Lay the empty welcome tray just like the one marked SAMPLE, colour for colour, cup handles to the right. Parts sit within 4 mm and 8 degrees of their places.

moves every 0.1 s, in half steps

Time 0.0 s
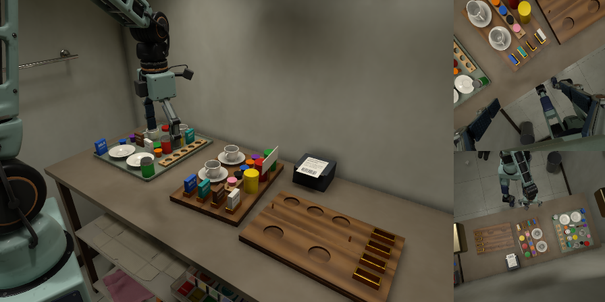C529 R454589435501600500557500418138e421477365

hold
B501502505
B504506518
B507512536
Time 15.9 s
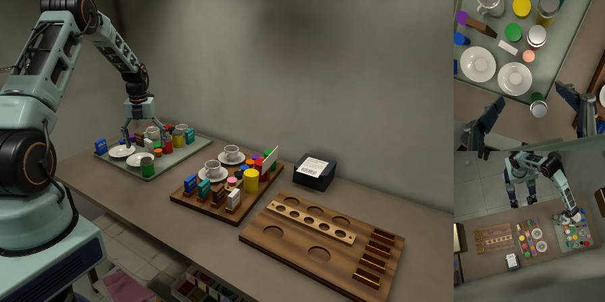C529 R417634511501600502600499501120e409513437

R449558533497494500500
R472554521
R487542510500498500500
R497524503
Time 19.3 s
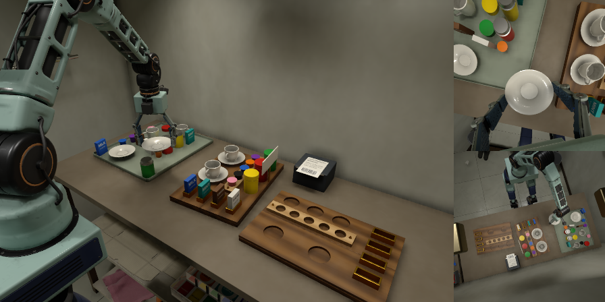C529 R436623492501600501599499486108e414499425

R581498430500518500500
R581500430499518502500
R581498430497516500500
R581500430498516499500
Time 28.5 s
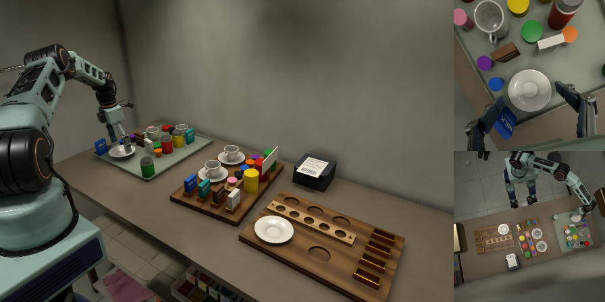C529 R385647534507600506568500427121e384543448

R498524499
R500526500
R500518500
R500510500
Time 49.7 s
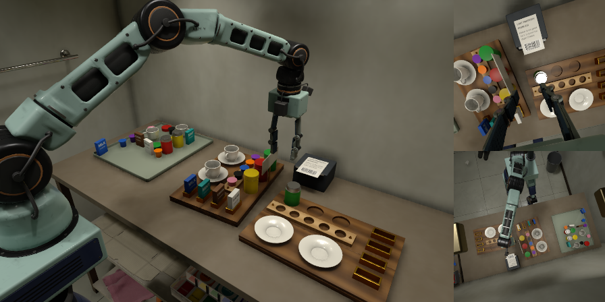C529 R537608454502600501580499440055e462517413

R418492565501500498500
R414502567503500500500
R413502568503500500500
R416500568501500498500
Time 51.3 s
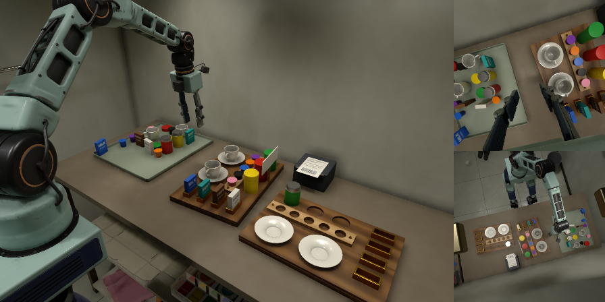C529 R463608513509599510580499440055e419509432

R416500568504500498500
R416502568
R416502568504500498500
R416504568504500498500
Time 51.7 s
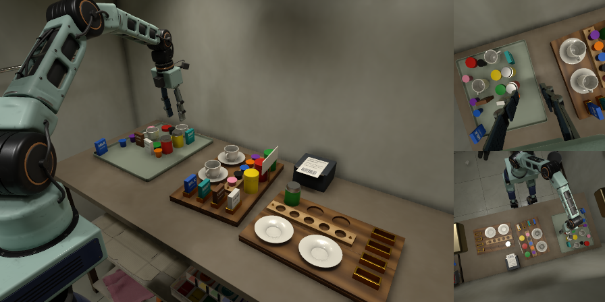C529 R445608529510599512580499440055e411515438

R419514563504500498500
R440546551
R457578537
R475588521
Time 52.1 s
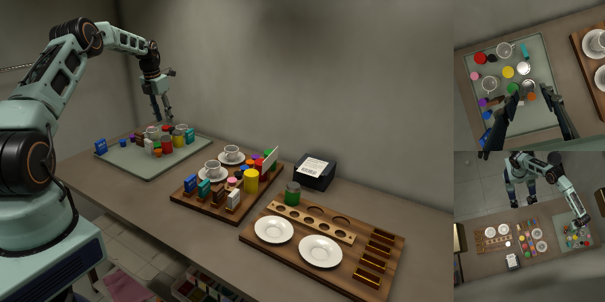C529 R432620538511599513580499440055e406528445

R490578510503500500500
R499556502
R502538501
R502516501
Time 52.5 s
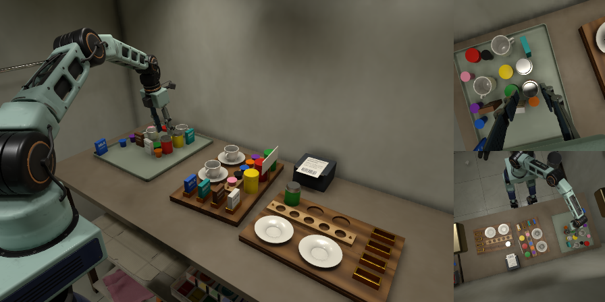C529 R432631539511598514580500440055e405534448

hold
hold
hold
hold
R500510500
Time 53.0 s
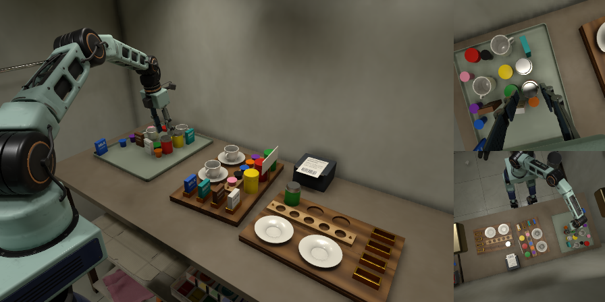C529 R432632539511598514580500440055e405534448

R500522500498500499500
R502534501
R502540501
R500538500
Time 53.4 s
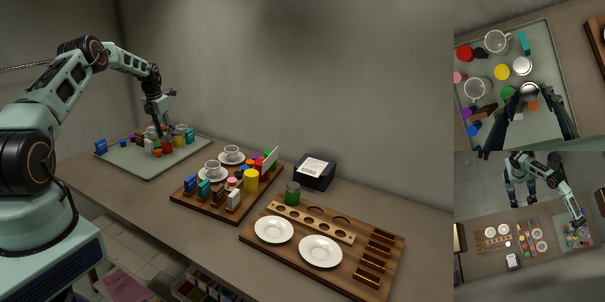C529 R432639539512598513580499440055e405538449

R500532500
R500524500
R500516500
R500508500
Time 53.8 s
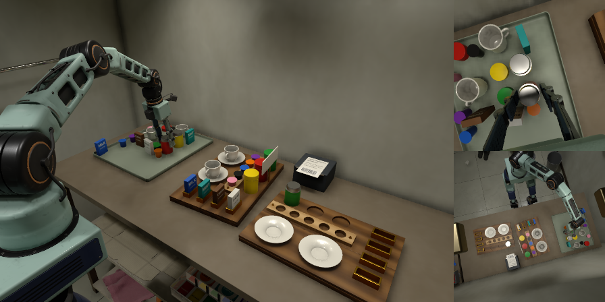C529 R432644539512598514580499440055e405541450

hold
hold
R500500500500500500489
hold
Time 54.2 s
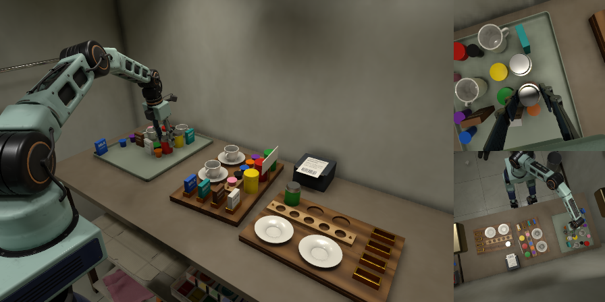C529 R432644539511598514580499440052e405541450

hold
hold
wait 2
R500488500
R500474500
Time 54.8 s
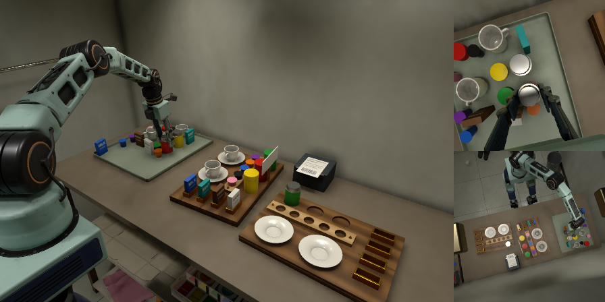C529 R432642539512598514580499440047e405541450

R498450499
R498428499
R503408497
R510398490e495446481
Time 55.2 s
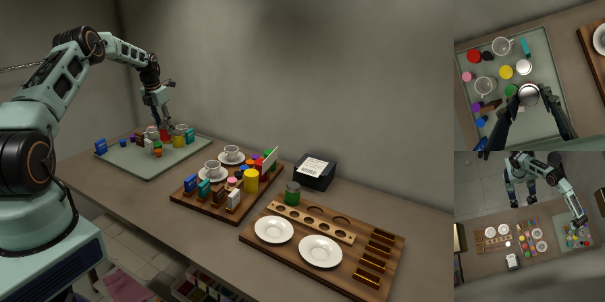C529 R432626539512598514580499440047e405532447

R521398481
R533402473
R549416460
R562432450
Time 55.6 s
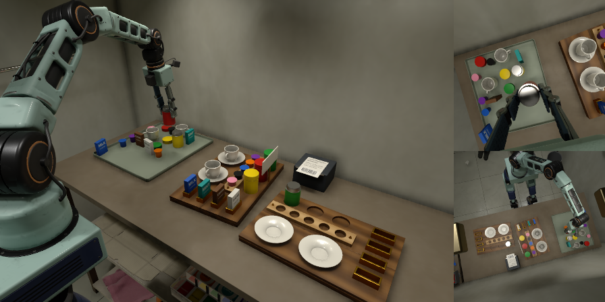C529 R441606531512598514580499440047e406518441

R572450440
R578466437
R582482435
R583492434
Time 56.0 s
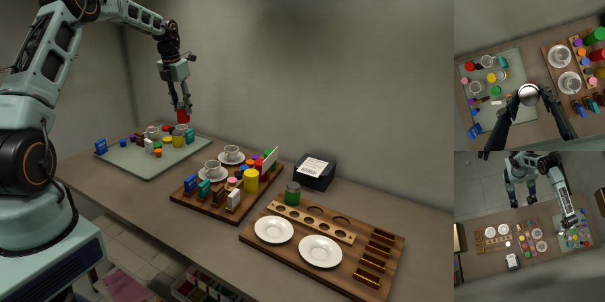C529 R458600518511598514580499440047e413507432

R586498431
R584498432
R583498434500500500500
R584500432
